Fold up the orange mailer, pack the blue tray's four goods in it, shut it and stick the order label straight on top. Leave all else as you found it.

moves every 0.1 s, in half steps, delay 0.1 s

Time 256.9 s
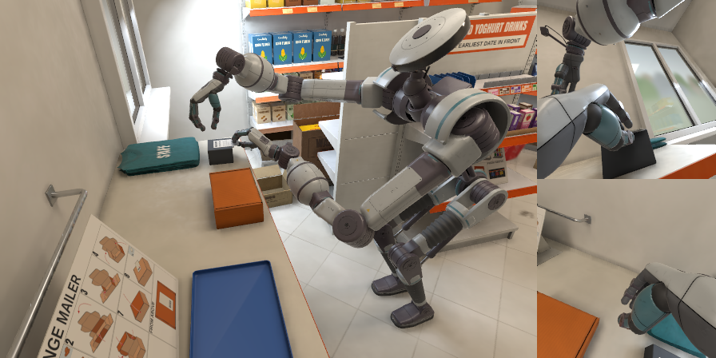C531 R439617541506597475402500479020t522538653i530578655m506578654e524615643 L462659594418535546542591506005t522455654i529430655m506429654e568688470

Lt500498499i500502499m500501499
Lt501486495i500508496m500505497
Lt503473489i500515493m501509495
Lt504466484i499521490m501513494
hold
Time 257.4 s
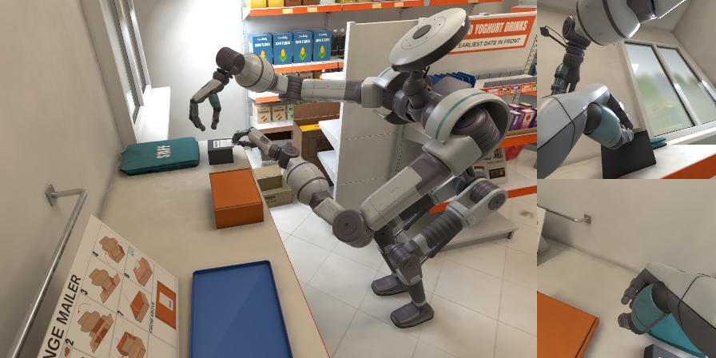C531 R439617541506597475402500479020t522538653i530578655m506578654e524615643 L462659594418534546542591506000t522451653i530434654m506429655e568688470

Li497522490m501513494
Li494520490m501513494
hold
Lt506469485i500521490
L500502498t507469485
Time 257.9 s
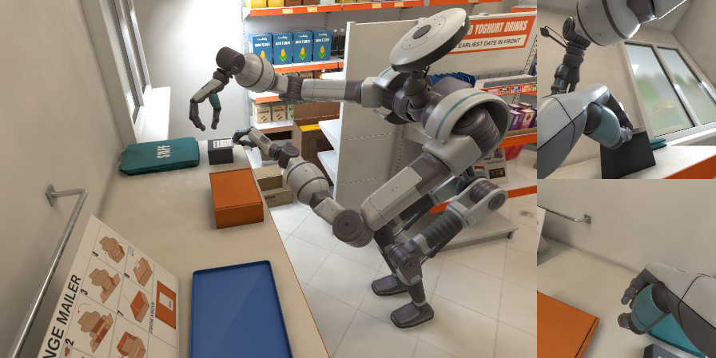C531 R440617541506597475402500479020t522538653i530578655m506578654e524615643 L462658595418534546541591506000t520449652i529435654m506431654e568688470

L502494498
L504484496e490488493
L508472496
L512462497
L512454501500500498500t507475489i501518492m500508496
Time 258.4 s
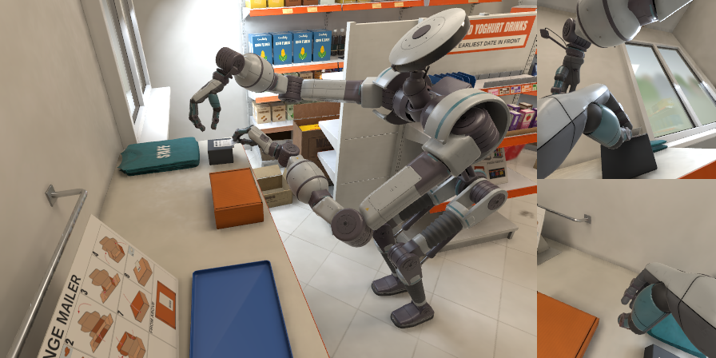C531 R439617541506597475402500479020t522538653i530578655m506578654e524615643 L463656594418534546542591507000t520448652i528435654m507432654e567686469

L512444503t506479492i501515494m500507497e480474497
L514434505e474468497
L516430497i502516493e476468493
L516444465500498500500e492482469
L514464427502496500500e509494440
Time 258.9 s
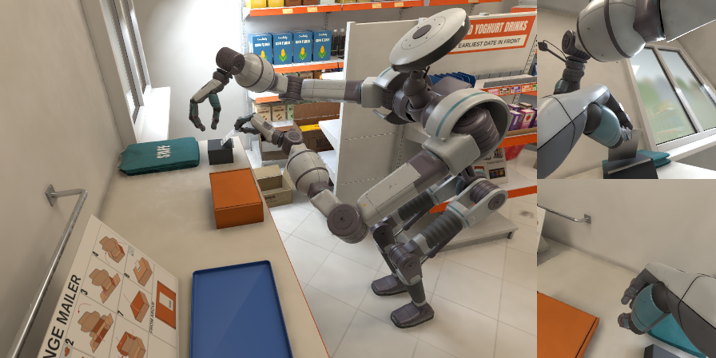C531 R439617541506597475402500479020t522538653i530578655m506578654e524615643 L467641595418535546542590507000t520449652i529435654m506432654e562681468

L511480400506496502500t506477490e524504419
L510486390506498502500e533506412
R500500498500498500500 L508490386506498502500t506475489i499517492m500508496e539504408
R500504496500494502500 L510490386506498502500t507472487i499519491m500509495e543502410
R503512480502476504500 L510490386506496502500t507469485i498521489m500510494e547500412
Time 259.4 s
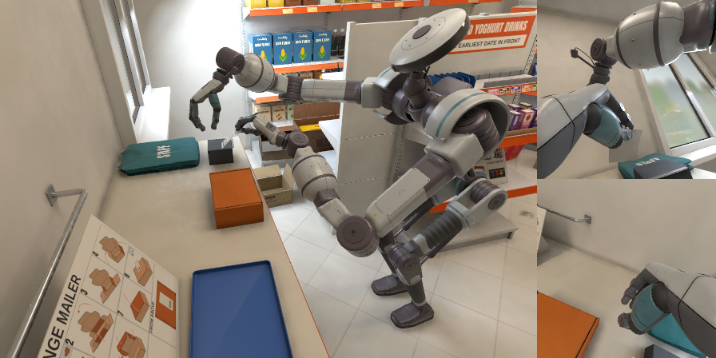C531 R439617541506597475402500478020t522538653i530578655m506578654e524615643 L470635571417533545541590511000t521449652i531435654m506432654e568680448

R506522464506458506500 L510492386506496500500t507469485i495519490m501510495e549500415
R506526454508448506500 L508492386506496500500t509473487i495514493m501512494e551496417
R506526454506446506500 L508492388506496500500t510474488i497517492m501513494e554494419
R506524456506444506500 L508492396504498502500t511475488e554492427
R508526456506446508500 L509500406502498502500t513475489e554492433
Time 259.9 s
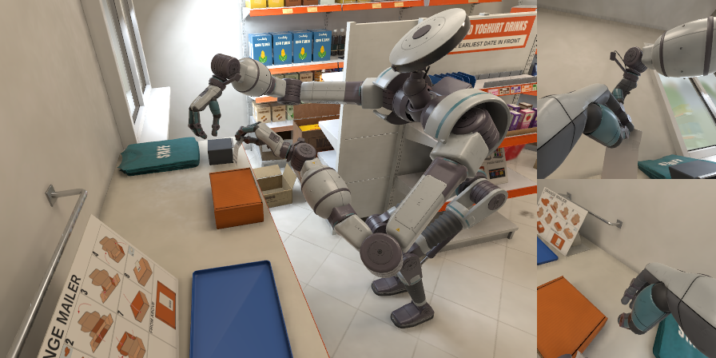C531 R441622533508598482416497446020t522538653i530578655m506578654e522618639 L472632542415530544540590517000t516444650i530438653m505432654e580679426

R508528456506446508500 L507504414t515475488i500519490e551492439
R506526454506446506500 L504508420t510473487m502512494e549492445
R506524454506446506500 L506510424e549492449
R508526454506446506500 L506510424e551490451
R508526456506446508500 L506508424i497517491e551488453
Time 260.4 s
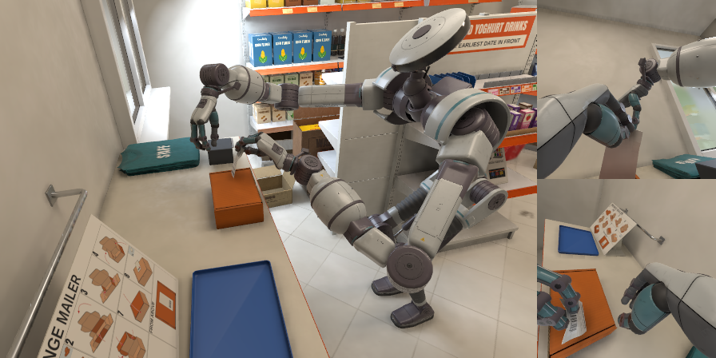C531 R443629522508599492451497413020t522538653i530578655m506578654e518621627 L474633520415529544539590518000t517444650i532440652m506431655e594677411

R510526456508446508500 L506510430i497517492e548490459
R508526456508446506500 L503506454m501513493e531494474
R508526454508446506500 L501502482t510474487i498518491
R508526456506446506500
R508524458506448506500 Lm501514493
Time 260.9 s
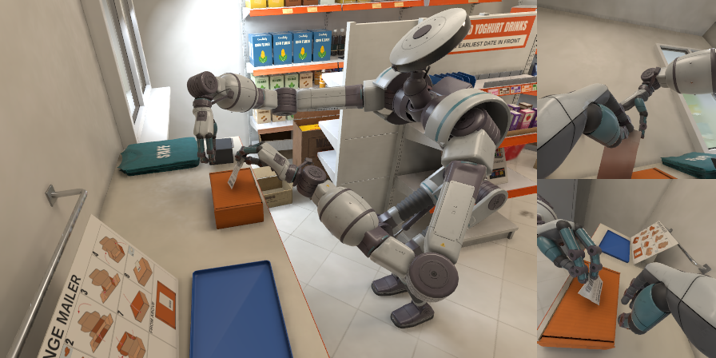C531 R445635511503600500497500400020t522538653i530578655m506578654e514621610 L475635506415529544539590518000t516443650i530440653m506431655e603675402

R505514474504466504500
R503504488 L500500500
R500500502
hold
hold
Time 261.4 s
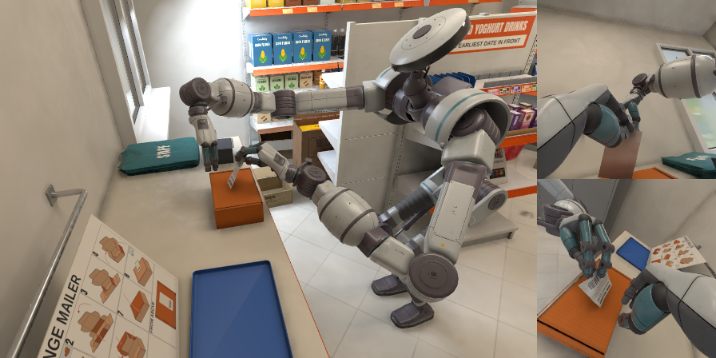C531 R446639505500600503521503402020t522538653i530578655m506578654e513620600 L475635506415529543539590518000t517443650i531440653m505431655e603675402

hold
hold
hold
hold
hold
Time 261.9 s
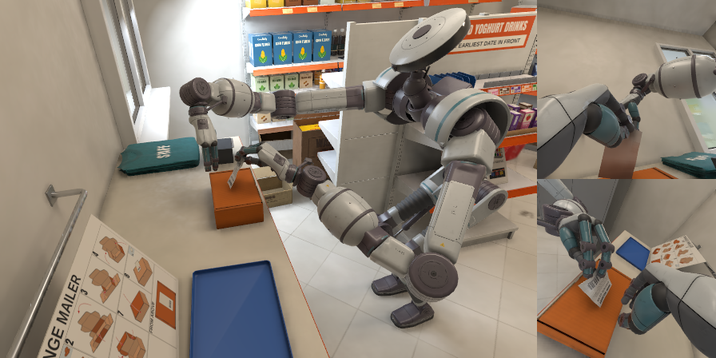C531 R446639505500600503521503402020t522538653i530578655m506578654e513620600 L475635506415529543539590518000t517443650i531440653m505431655e603675402

hold
R500500502 L494496498506502500500
L488494495512502503500
L484494493514502503500
L484496491514502505500t510474488
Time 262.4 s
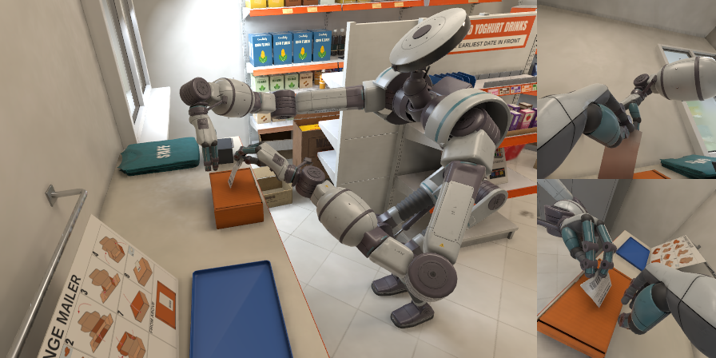C531 R446639506500600503521503402020t522538653i530578655m506578654e513620600 L474634506415526545539590521000t517443650i531440653m505431655e603677404

L484498491516504505500
L482504491518504505500e506540534
L482504493518504505500t510473487
L482504491518502505500
L488504493
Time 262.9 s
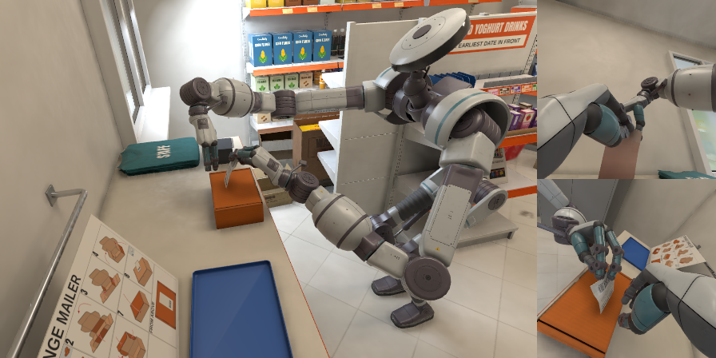C531 R446639506500600503521503402020t522538653i530578655m506578654e513620600 L470633504416517551537587532000t517443650i531440653m505431655e604686411

hold
hold
hold
hold
L494500500502498500500
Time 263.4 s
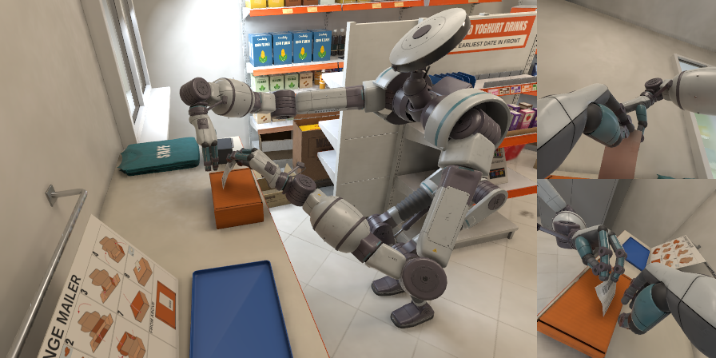C531 R446639506500600503521503402020t522538653i530578655m506578654e513620600 L468634503416513552536586536000t517443650i531440653m505431655e605690415

R500500498 L490502499502496500500
R502506494 L488504499502494500500
R505514490 L488508497
R507520486 L496516500
R507522484 L506522500
